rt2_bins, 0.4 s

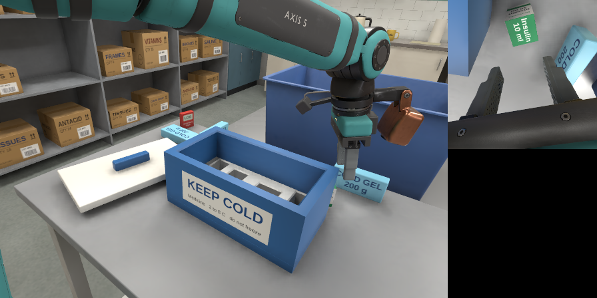R 669 -227 110, 8 -15 -99, 86 51 0, 49. Camera 134 -327 399, 69 54 -48, 64 -77 4

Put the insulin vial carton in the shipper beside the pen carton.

0 126 136 118 137 133 129 140
